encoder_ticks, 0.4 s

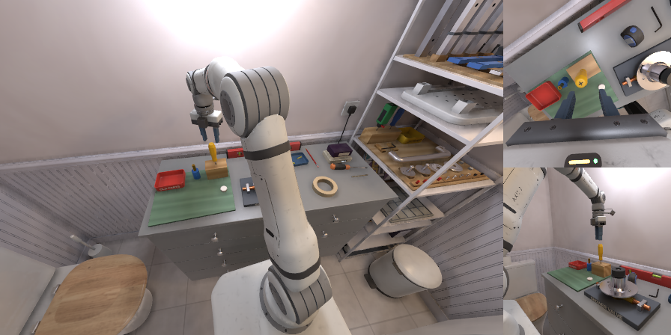R joints -13 27 80 0 73 43, 624 126 243, -1 0 -100, -51 -86 0, 45. Torso joints 510. Base. Camera 3 127 664, 68 -20 -70, -28 -96 0
1904,2352,2963,2047,2880,2538,45,510,0,0,2048

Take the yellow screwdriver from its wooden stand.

1906,2396,2905,2045,2890,2577,45,510,0,0,2048
